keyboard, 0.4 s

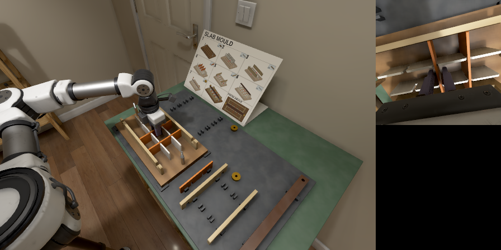R -148 528 449, 0 100 -1, 64 0 -77, 21. Base. Camera 596, -3 74 67, 100 4 0

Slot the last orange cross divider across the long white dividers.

> d1 r21 s2
